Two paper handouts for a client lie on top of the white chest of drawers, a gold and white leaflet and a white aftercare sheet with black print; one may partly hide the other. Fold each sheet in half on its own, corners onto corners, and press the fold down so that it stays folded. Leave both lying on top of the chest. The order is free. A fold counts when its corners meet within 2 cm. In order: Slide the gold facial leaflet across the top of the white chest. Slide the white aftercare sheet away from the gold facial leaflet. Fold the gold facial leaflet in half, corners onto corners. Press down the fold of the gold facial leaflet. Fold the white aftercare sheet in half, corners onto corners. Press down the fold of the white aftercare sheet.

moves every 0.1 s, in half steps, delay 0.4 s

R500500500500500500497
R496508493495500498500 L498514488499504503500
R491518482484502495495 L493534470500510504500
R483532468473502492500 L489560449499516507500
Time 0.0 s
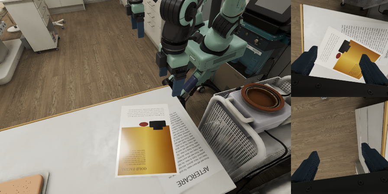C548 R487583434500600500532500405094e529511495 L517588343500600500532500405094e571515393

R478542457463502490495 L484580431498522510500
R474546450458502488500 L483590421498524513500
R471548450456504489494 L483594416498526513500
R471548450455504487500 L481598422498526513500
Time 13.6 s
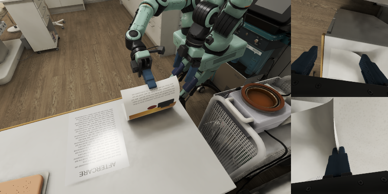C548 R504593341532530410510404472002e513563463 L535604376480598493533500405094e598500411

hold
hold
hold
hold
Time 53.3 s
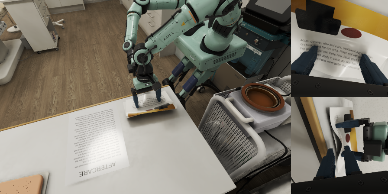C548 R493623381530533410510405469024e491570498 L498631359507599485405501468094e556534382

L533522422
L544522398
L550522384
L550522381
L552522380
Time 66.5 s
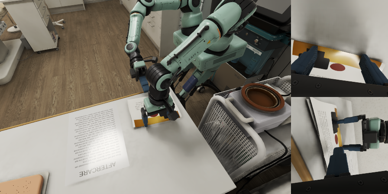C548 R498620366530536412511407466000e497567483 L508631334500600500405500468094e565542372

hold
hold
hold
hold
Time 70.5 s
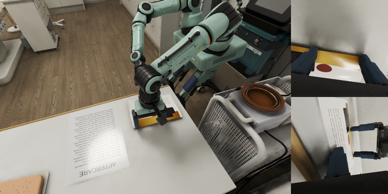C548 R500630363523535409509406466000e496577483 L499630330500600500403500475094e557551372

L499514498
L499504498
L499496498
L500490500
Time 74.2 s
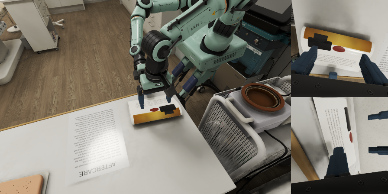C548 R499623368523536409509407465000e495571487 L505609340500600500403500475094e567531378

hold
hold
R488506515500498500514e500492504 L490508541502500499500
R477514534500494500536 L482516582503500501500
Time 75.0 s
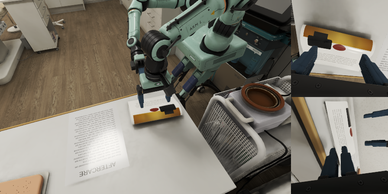C548 R495621382524536410509407465027e490567501 L505610344500600501403500475094e567530379

R479514534500494500500 L482578577503500501500
R490506515 L488594551
L495582525
L498554510
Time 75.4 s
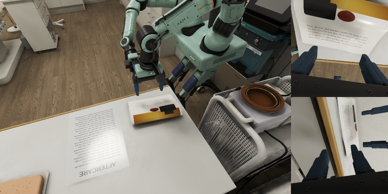C548 R486625393529534411511406467050e489567507 L499617366500600503403501475094e564527383

L501528497
L503516489
L505510484
L508508476
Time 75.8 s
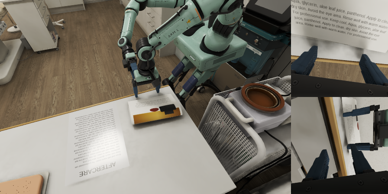C548 R485626395531534411511406467050e489567508 L497630372500600503403501475094e560531382

L511506465
L515506456
L519506445497498499500
L522508434497496499500
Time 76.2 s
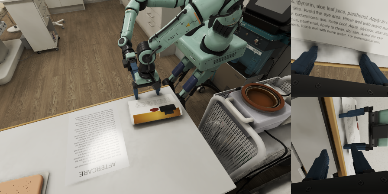C548 R485626395530534411511406467050e489567508 L497632372499600504403500476094e560533381

L531508416
L535508403499496498500
L541508393497494499500
L499500498500500500500
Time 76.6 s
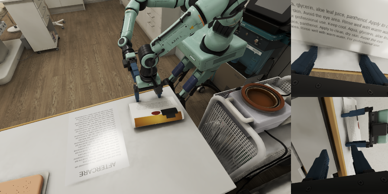C548 R485626395531534411511406467050e489567508 L499632366499600504403500475094e561534379

hold
hold
L499500503
hold
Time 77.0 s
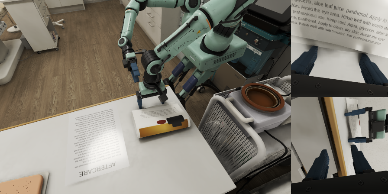C548 R485626395531534411511406467050e489567508 L502632357499600505404500474094e563535377

hold
hold
hold
hold
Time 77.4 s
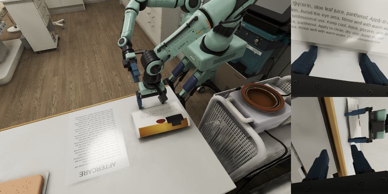C548 R485626395531535411511406467050e489567508 L502632358499600506403500474094e563535377

hold
L503498496497498499500
L506498490495498498500
L509498479
L513498468497498499500
L515500456
L520500447500498500500
L522500439500498500500
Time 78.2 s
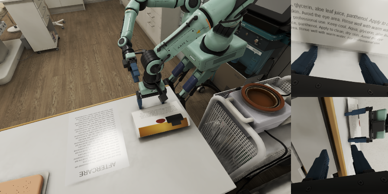C548 R485626395530535411511406467050e489567508 L502632357499600504404500473094e563535377

L525500431
L526500425500496500500
L528500420
L528500420
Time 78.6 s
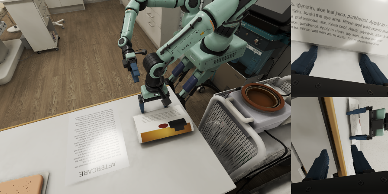C548 R485626395530535411511406467050e489567508 L505632350499600503404500472094e565536376

L528502420500498500500
L526500421500496500500
L528500424
L525500431
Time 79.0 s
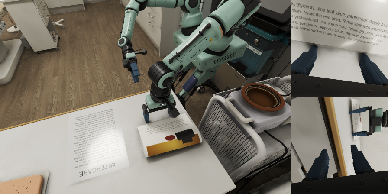C548 R485626395530535411511406467050e489567508 L510631338499600503404500471094e567540372

L522500439498498501500
L517500450
L514500461500498500500
L509500477
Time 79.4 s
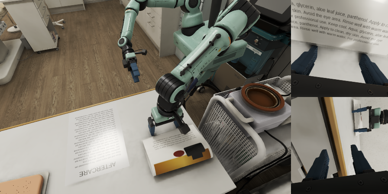C548 R485626395530535411511406467050e489567508 L515631324499600504405500469094e567547369

hold
L497498506
L495492516
L492480520
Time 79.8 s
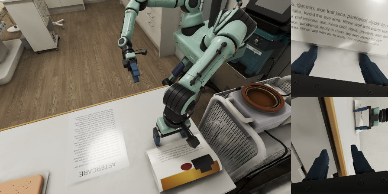C548 R485626395530535411511406467050e489567508 L518631314499600503405500468094e567553366

L493466517
L496446509
L500428500
L505418484
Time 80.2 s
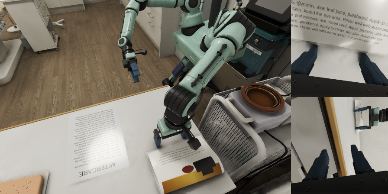C548 R485626395531535411511406467050e489567508 L518631314499600504405500468094e567553366

L508420473
L508446476
hold
L503494496
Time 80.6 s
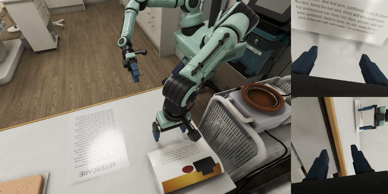C548 R485626395531535411511406467050e489567508 L518623316499600503405500468094e568548368

hold
hold
hold
L488502502502490504500
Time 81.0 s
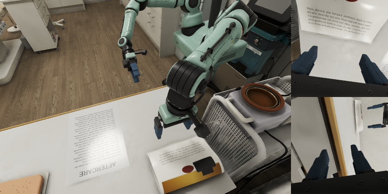C548 R485626395530535411511406467050e489567508 L519612312499600504405500468094e566548368

L472504508503480505500
L457506513505470509500
L449508515506464511500
L446508517507460512500
L443506516507458514500
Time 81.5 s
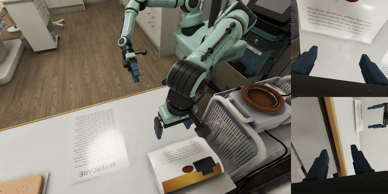C548 R485626395530535411511406467050e489567508 L518612312498600504406499465094e566548368

L443506516507458514500
L443508516507458512500
L445508515507458512500
L443506516507458512500
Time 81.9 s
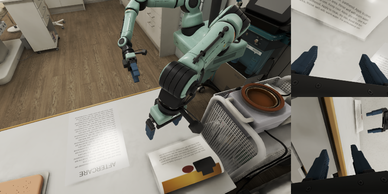C548 R485626395530535411511406467050e489567508 L508613315489599506418495442094e562551369

L443506516507458512500
L443506516507458512500
L445508515507458512500
L445506515506458515500
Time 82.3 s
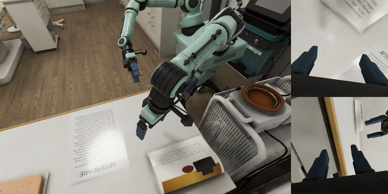C548 R485626395530535411511406467050e489567508 L499614318481598506434492425094e560552370

L446506513506458515500
L444506514507458514500
L444506514507458512500
L444506514507458512500
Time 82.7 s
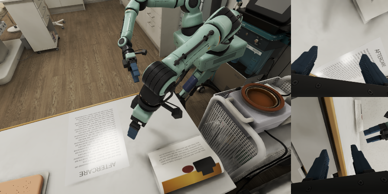C548 R485626395530535411511406467050e489567508 L489616320472596504457491410094e558552371

L445506515507458512500
L447506514507458514500
L446506513507458512500
L446506513507458512500
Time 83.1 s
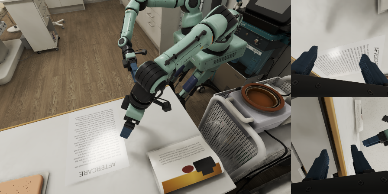C548 R485626395530535411511406467050e489567508 L479617323464593499482492402094e556552372

L446514513507460512500
L451524510505462513500
L462544504505474509500
L473558501
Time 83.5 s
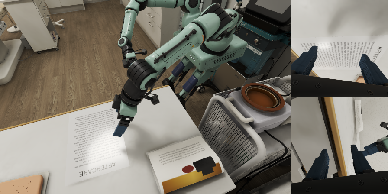C548 R485626395530535411511406467050e489567508 L469618325458590492509496400094e553551375

L484556499
L493542499
L498528501498500501500
L502522499
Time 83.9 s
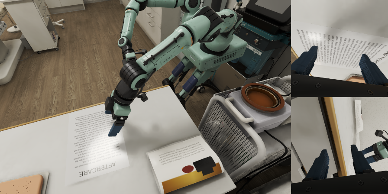C548 R485626395530535411511406467050e489567508 L461625326454588486529500404094e546556378

L500516500
hold
hold
L505514518501500497500
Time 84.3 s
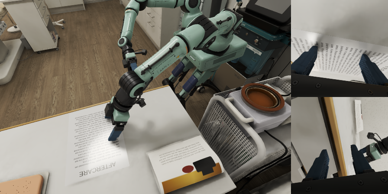C548 R485626395530535411511406467050e489567508 L460630326453587486530500404094e545560378

L513514538502500495500
L533516562503500492500e522436504
L552516577503500489500
L573516579504500486500
L586516574504500486500
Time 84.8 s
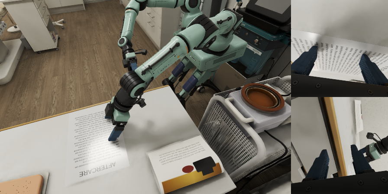C548 R485626395530535411511406467050e489567508 L460630326453587485530500405094e546559377

L595516565503500485500
L599516559505500484500
L601516555505500484500
L605516549504498486500
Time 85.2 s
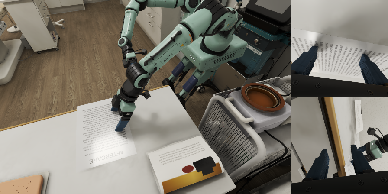C548 R485626395531534411511406467050e489567508 L466630338456589486530500405094e551546379

L606514546504498486500
L608514543506498486500
L608514543505500484500
L606514539504500486500
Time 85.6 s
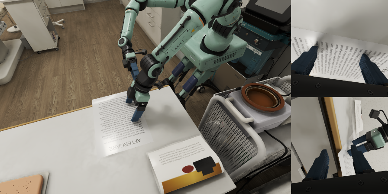C548 R485626395531534411511406467050e489567508 L482631348462592488531500405094e558532383

L592514533504500486500
L573514523
L546514514503500492500
hold
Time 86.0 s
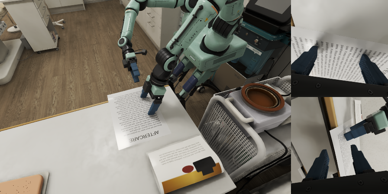C548 R485626395531534411511406467050e489567508 L499631356468594489532500405094e566523386

L514514504
hold
hold
R506512472500500500496 L508504503
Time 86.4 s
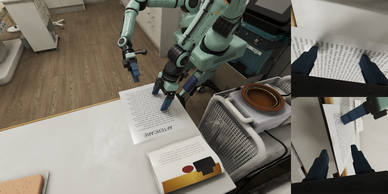C548 R485626395531534411511406467050e489567508 L511631361472596490532500405094e571518389

R511522447500500500490 L507496501
R517526433 L504486500
R517522437500502500496 L503474501
R513514452 L522466511
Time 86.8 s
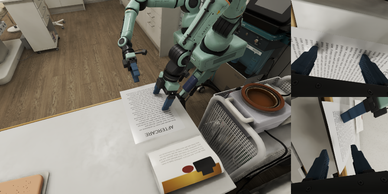C548 R485626395530534411511406467049e489567508 L512631361473596491532500405094e571518389

R512510467500502500474 L543462522
R506504481 L565448534501500497500
R503502492500500500490 L576434541503500496500
L575422549503500494500
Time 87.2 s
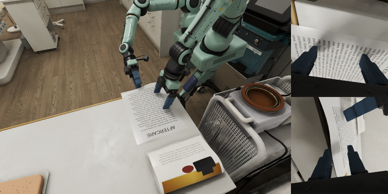C548 R488630384530534411511406467036e490572499 L513628361474596491532500405094e573516390

R501504502500500500500 L569418550503500492500
L556422547502500490500
R499502503 L545434539503500492500
R500484500505500502500 L529458525503500494500
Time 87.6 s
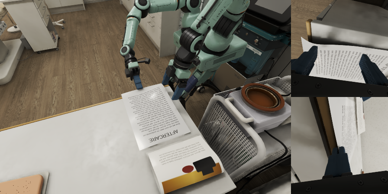C548 R489631381530534411511406468002e491574495 L525618367475596491532500405094e582509397

R500462500510500502500
R501432497514500504500 L504496503
R502404495514500506500
R503384494516500505500
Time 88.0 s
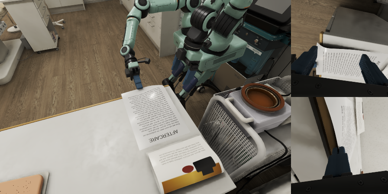C548 R489630381530534411511406468002e491574496 L534605376479598492533499405094e595501409

R504374491516500505500
R506368490516500505500
R505366488516500505500
R506364490515500503500
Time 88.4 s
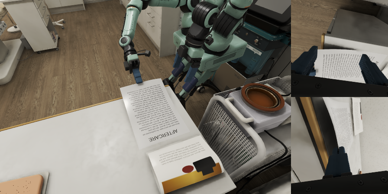C548 R489618380529541414514409461002e493562494 L535604376480598493532500405094e598501411

R504368491514500504500
R506374490
R505382488506500503500
R507400483
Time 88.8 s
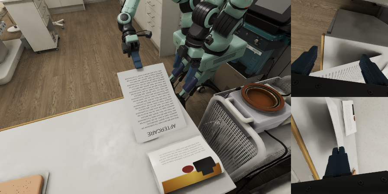C548 R490594379527550418516414452002e502541491 L535604376480598493532500405094e597501411

R509420477
R511456469
R514486461
R517514450496500497500
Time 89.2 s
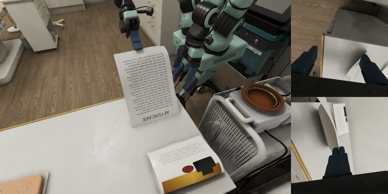C548 R491572377526555421518417448002e511529488 L535604376480598493532500405094e597501411

R519532441492500497500
R522548430486500496500
R524562424481500494500
R524574422478500493500
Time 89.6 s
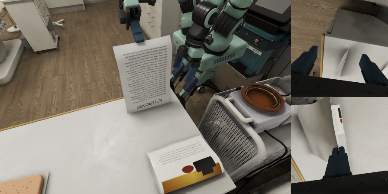C548 R493565371526556421518417447002e515529483 L535604376480598493532500405094e597501411

R524580422478500493500
R524584422476500492500
R524586424476500492500
R521584432475502491500
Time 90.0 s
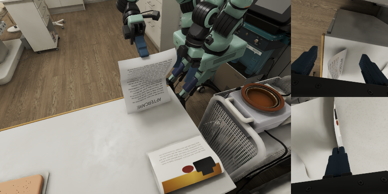C548 R497574359528548417516412454002e514537475 L535604376480598493532500405094e598501411

R517574442476502492500
R512556458481502494500
R507536471
R504518486
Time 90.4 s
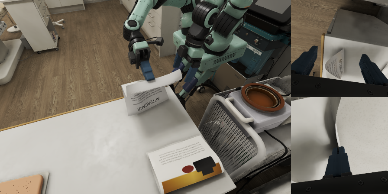C548 R502589345531535411512406467002e512553467 L535604376480598493532500405094e598501411

hold
hold
R500500500
hold
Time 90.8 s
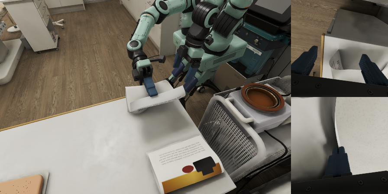C548 R504598338531525408508403477002e514569460 L535604376480598493532500405094e598501411

hold
hold
hold
L501498502
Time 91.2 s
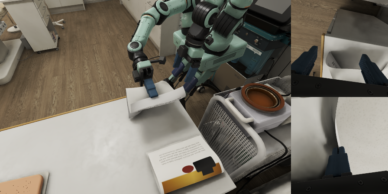C548 R505598338531525408508403477002e515570460 L535604376480598493532500405094e597501411

hold
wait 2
R496482514503500501500
R491462530508500503500
R484440547516500505500
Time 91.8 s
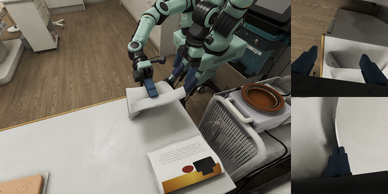C548 R505598338531525408508403477002e515570460 L535604376480598493532500405094e598501411

R484430556521498505500
R481424562522500507500
R482424564519500506500
R480424565517500507500
R478424566516498505500
